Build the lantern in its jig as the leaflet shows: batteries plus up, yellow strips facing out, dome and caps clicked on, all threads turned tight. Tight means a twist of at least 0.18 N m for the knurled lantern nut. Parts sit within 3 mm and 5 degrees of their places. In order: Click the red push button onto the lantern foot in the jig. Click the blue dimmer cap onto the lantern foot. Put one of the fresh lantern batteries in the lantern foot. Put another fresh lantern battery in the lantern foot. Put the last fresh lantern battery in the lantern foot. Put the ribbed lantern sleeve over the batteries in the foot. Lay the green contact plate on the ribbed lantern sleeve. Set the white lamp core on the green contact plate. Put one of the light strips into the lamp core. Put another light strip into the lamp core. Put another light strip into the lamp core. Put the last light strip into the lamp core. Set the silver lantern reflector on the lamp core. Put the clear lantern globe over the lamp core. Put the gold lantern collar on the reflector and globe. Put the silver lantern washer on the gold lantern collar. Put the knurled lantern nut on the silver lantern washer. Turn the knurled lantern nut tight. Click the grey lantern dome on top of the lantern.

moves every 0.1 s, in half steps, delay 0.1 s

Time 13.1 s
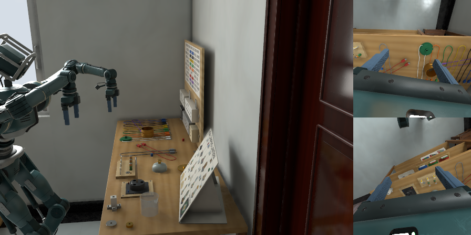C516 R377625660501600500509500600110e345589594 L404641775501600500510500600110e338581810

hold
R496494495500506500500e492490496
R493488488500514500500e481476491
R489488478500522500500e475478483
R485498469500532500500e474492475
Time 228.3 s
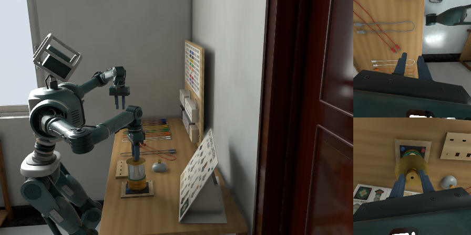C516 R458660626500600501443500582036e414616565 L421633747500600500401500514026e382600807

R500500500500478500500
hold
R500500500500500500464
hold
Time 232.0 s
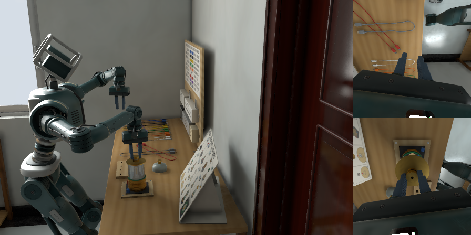C516 R458660626501600500401501484027e414615565 L421633747500600500401500514026e382600807

R500502500500524500500
hold
hold
R500502500500502500510
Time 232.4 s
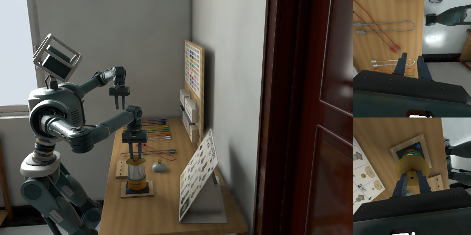C516 R458660626501600500400501503027e413615565 L421633747500600500401500514026e382600807

hold
hold
hold
R500498500500494500500
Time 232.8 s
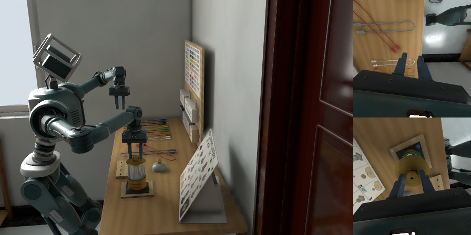C516 R458661626501600500400501503037e413615565 L421633747500600500401500514026e382600807

R500500500500470500500
R500500500500446500500
R500500500500434500500
R500500500500436500500e499496498
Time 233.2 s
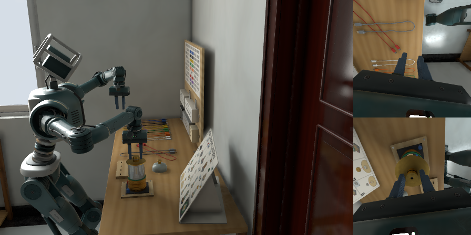C516 R458661626501600500403501476037e413616565 L421633747500600500401500514026e382600807

R500500500500460500500
hold
hold
R500474500
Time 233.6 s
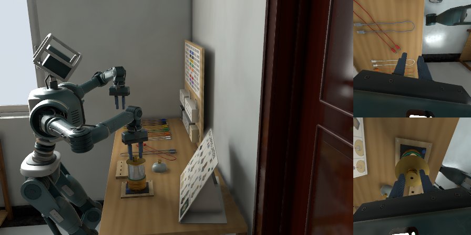C516 R458661626501600500412501453037e413615565 L421633747500600500401500514026e382600807

R502452506500500500505
R515460534500496500500
R526484563500494500500
R535512581500492500500
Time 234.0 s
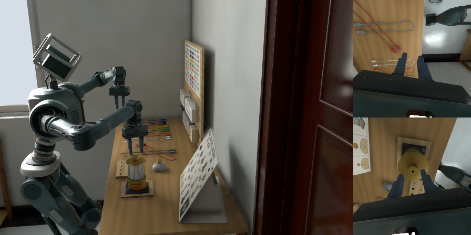C516 R460653631501600500413501451042e420613571 L421633747500600500401500514026e382600807

R537534587500490500500
R537546587500490500500
R537548587502492499500e546510573
R538546589502492499500
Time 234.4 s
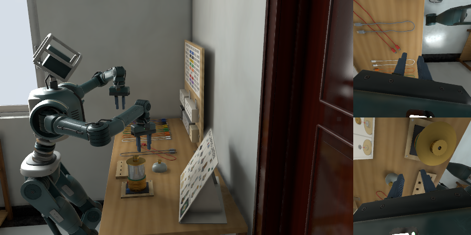C516 R467661650500600500416500446042e431615587 L421633747500600500401500514026e382600807

R540544588500490497500
R538546589502490499500
R538546589502490499500
R536554583500490500500
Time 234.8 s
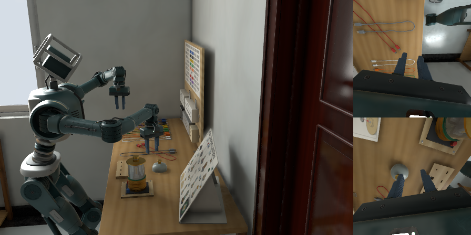C516 R475670670500600501420501440042e439619606 L421633747500600500401500514026e382600807

R531558572500492500500
R520558545500496497500
R510550520
R504530505
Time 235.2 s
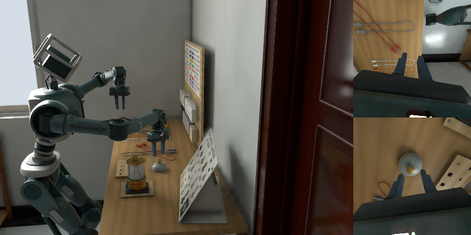C516 R481683683501600500423501436042e440624618 L421633747500600500401500514026e382600807

hold
hold
hold
R502516499
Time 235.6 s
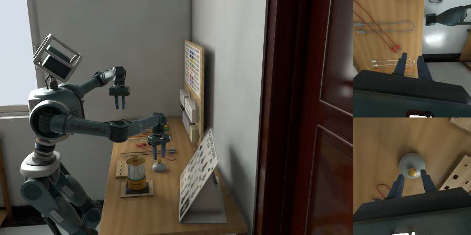C516 R481685683501600500423501436042e440625619 L421633747500600500401500514026e382600807

R500530500
R500530500
R500520500
R500510500
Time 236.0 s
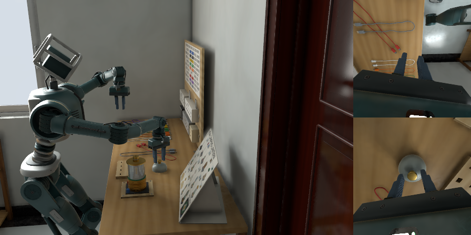C516 R481690683501600500423501436042e440628619 L421633747500600500401500514026e382600807

hold
hold
R500500500500500500473
hold
hold
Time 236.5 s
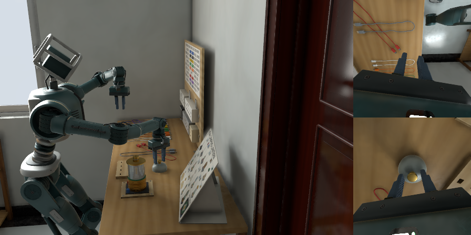C516 R481690683501600500423501436028e440628619 L421633747500600500401500514026e382600807

hold
hold
hold
hold
R500500500500500500490
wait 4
R499474498
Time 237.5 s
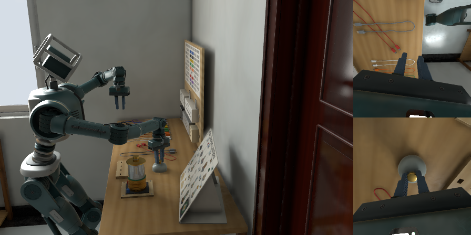C516 R481690683501600500423501436022e440628619 L421633747500600500401500514026e382600807

R498444494
R493420480
R487412465
R478416447500502500500
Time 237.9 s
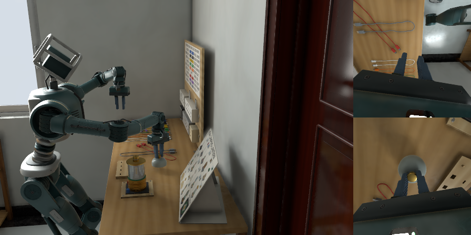C516 R480675679502600500423502436022e440621613 L421633747500600500401500514026e382600807

R470426433
R466434423501502502500
R466438420500502503500
R466438420498502501500
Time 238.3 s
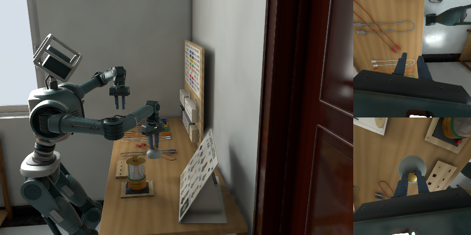C516 R474662665502600501422502437022e436614596 L421633747500600500401500514026e382600807

R466438420
R466438420500502503500
R466440420
R466440420500502500500e454466437
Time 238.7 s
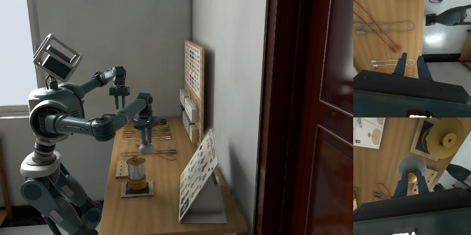C516 R466648648501600501421502438022e428610581 L421633747500600500401500514026e382600807

R466444420500502500500e448458439
R466470423
R469502428498502501500
R481528454
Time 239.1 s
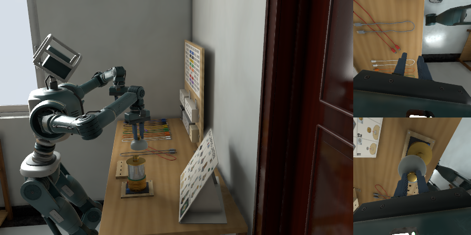C516 R459640629502600501420502440022e416605568 L421633747500600500401500514026e382600807

R493538483
R499528498
R500510500
hold
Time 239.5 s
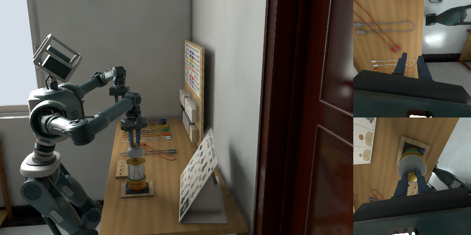C516 R458645626501600500420501440022e414608566 L421633747500600500401500514026e382600807

hold
hold
R500504500501500502500
R500508500
R502512499
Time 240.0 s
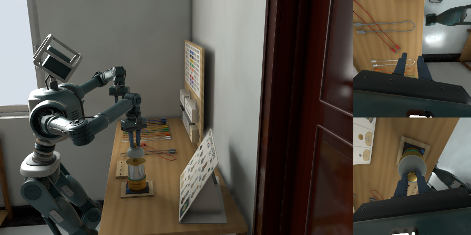C516 R458646626501600501420501440022e414608566 L421633747500600500401500514026e382600807

R500512500
R500510500
R500510500
R500510500
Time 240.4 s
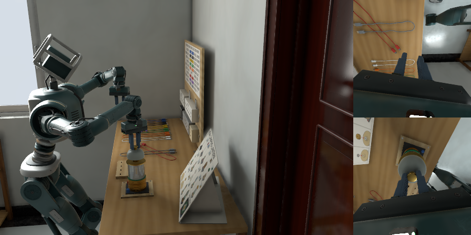C516 R458648626501600501420501440022e414609565 L421633747500600500401500514026e382600807

R500510500
R500510500
R500510500
R500510500
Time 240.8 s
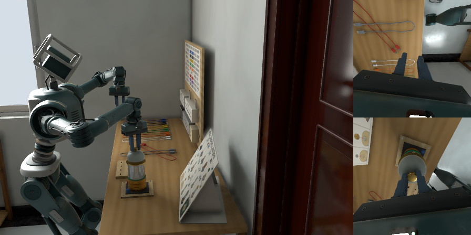C516 R458651626501600501420501440022e414610565 L421633747500600500401500514026e382600807

R500510500
R500510500
R500510500
R500512500
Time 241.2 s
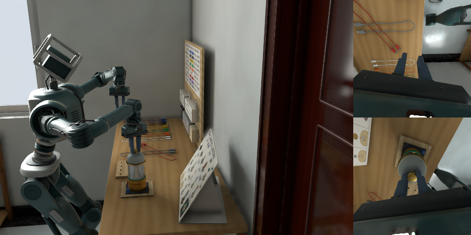C516 R458653626501600501420501440022e413611565 L421633747500600500401500514026e382600807

R500516500
R502520499
R502524499
R502530499
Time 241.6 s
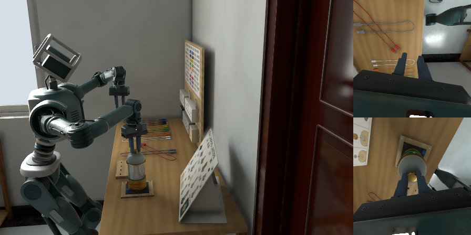C516 R458653626501600501420501440022e413611565 L421633747501600500401501514026e382600807

R502532499
hold
R503502498
R502502499
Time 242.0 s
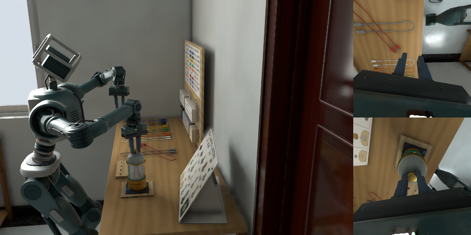C516 R458653626501600501420502440022e413611565 L421633747500600500401500514026e382601807

hold
hold
hold
hold
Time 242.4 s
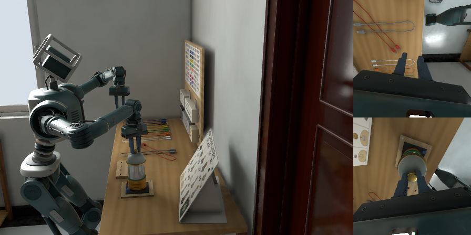C516 R458653626501600501420502440022e413611565 L421633747500600500401500514026e382600807

R500500500500500500500
hold
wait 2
R502500499500500500511
hold
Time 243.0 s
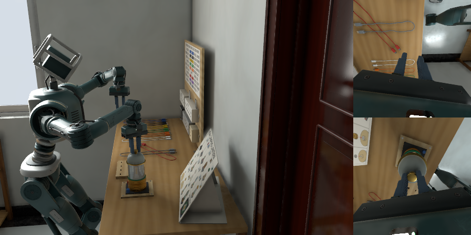C516 R458653626501600501420502440022e413611565 L421633747500600500401500514026e382600807

hold
hold
hold
hold
R500480500 L500500500500500500540
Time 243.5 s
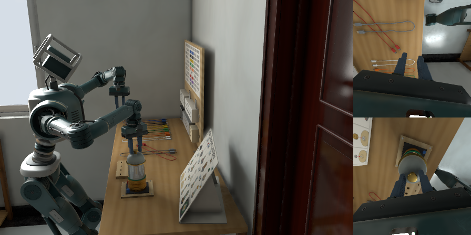C516 R458653626501600501420502440033e413611565 L421633747500600500401500514026e382600807

R495460496500500500540 L500500500500500500540
R471454484500500500540 L500500500500500500540
R441458471500500500540 L500500500500500500540
R424466461500500500536 L499500498500500500532
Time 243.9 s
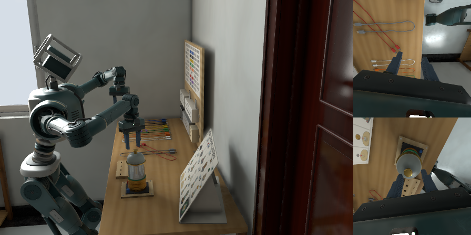C516 R449643622502600501420502440058e409609562 L421633747500600500401500514061e382600807

R419472458
R416472457
R416472457
R416474457
